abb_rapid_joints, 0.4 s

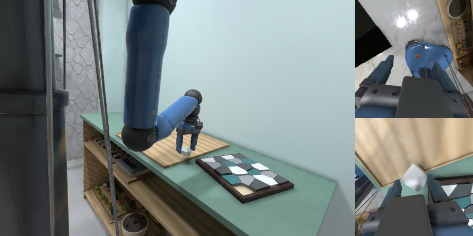R joints 36 -10 123 1 -113 -63, 309 -379 824, 0 1 -100, 47 -88 -1, 64. L joints 2 -17 127 0 -111 -2, 321 225 817, 0 0 -100, 0 -100 0, 94. Torso joints 657. Base. Camera -441 -262 1133, 97 -8 -23, -6 -99 11
T_ROB_R: MoveAbsJ [35.9,-9.6,122.6,0.5,-113.4,-63.4], vmax, fine, tool0;
T_ROB_R: g_MoveTo 64.1;
T_ROB_L: MoveAbsJ [2.3,-16.7,127.4,0.0,-110.7,-2.3], vmax, fine, tool0;
T_ROB_L: g_MoveTo 94.0;
Set_torso [656.9];
Set_base [0.0,0.0,0.0];

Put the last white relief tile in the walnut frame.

T_ROB_R: MoveAbsJ [58.6,-8.0,121.0,0.0,-113.0,-103.7], vmax, fine, tool0;
T_ROB_R: g_MoveTo 55.2;
Set_base [-0.1,-0.1,0.0];
